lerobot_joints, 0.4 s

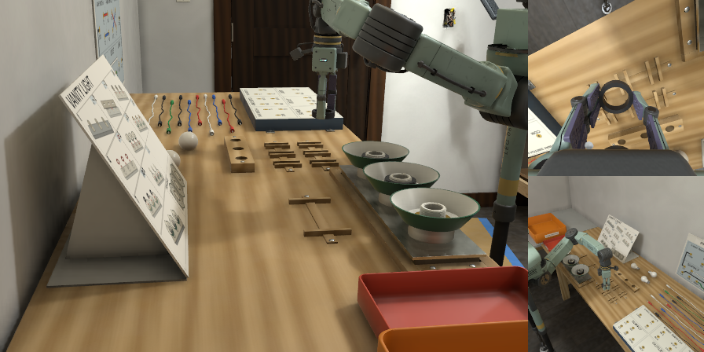R joints -18 110 75 113 66 95 -69, 532 -290 961, 1 -1 -100, 50 87 0, 52. Torso joints 608. Base. Camera 1029 1040 1253, -24 -92 -31, -97 25 1
{"j1.pos": -17.8, "j2.pos": 110.3, "j3.pos": 74.8, "j4.pos": 113.2, "j5.pos": 66.2, "j6.pos": 94.8, "j7.pos": -69.2, "grip.pos": 43, "t1.pos": 607.7, "forward.pos": 0.0, "left.pos": 0.0, "turn_left.pos": 0.0}

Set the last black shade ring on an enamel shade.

{"j1.pos": -39.5, "j2.pos": 112.2, "j3.pos": 68.7, "j4.pos": 123.5, "j5.pos": 60.4, "j6.pos": 94.3, "j7.pos": -94.3, "grip.pos": 39, "t1.pos": 608.4, "forward.pos": 0.2, "left.pos": 0.0, "turn_left.pos": 0.0}
